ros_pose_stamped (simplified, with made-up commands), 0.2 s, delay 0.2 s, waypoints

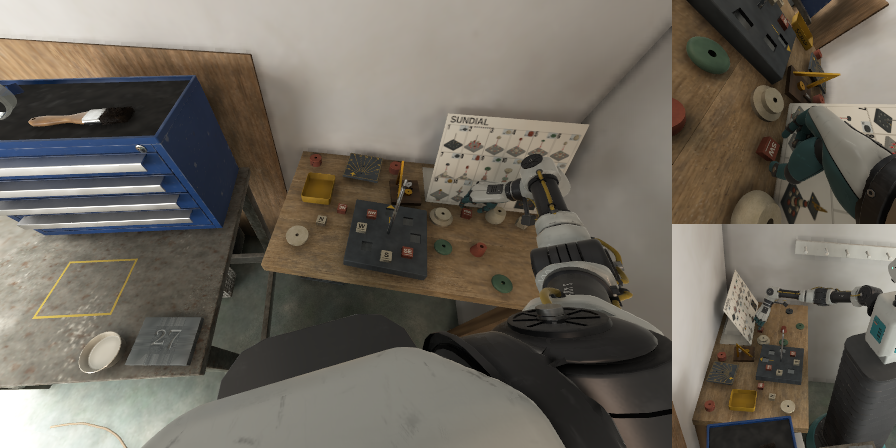R 434 -602 46, 23 -16 -96, 58 81 0, 27, tips 15 18 124, 15 76 125, 7 44 74, -10 40 66, -21 39 59. Base. Camera 61 -24 679, 55 -14 -82, -25 -97 0
pose: {position: {x: 0.4340, y: -0.6019, z: 0.0464}, orientation: {x: 0.304, y: 0.942, z: -0.042, w: 0.135}}
gripper: {position: 0.0270}
thumb: {thumb_x: 0.0150, thumb_y: 0.0178, thumb_z: 0.1245}
index: {index_x: 0.0148, index_y: 0.0759, index_z: 0.1252}
middle: {middle_x: 0.0066, middle_y: 0.0435, middle_z: 0.0742}
ring: {ring_x: -0.0102, ring_y: 0.0405, ring_z: 0.0661}
little: {little_x: -0.0212, little_y: 0.0393, little_z: 0.0594}
base: {forward: 0.0000, left: 0.0000, turn_left: 0.000}

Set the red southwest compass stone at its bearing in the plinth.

pose: {position: {x: 0.4351, y: -0.6013, z: 0.0211}, orientation: {x: 0.304, y: 0.942, z: -0.042, w: 0.134}}
gripper: {position: 0.0268}
thumb: {thumb_x: 0.0147, thumb_y: 0.0171, thumb_z: 0.1245}
index: {index_x: 0.0147, index_y: 0.0758, index_z: 0.1252}
middle: {middle_x: 0.0066, middle_y: 0.0434, middle_z: 0.0734}
ring: {ring_x: -0.0103, ring_y: 0.0402, ring_z: 0.0656}
little: {little_x: -0.0214, little_y: 0.0393, little_z: 0.0587}
base: {forward: 0.0002, left: -0.0001, turn_left: 0.000}
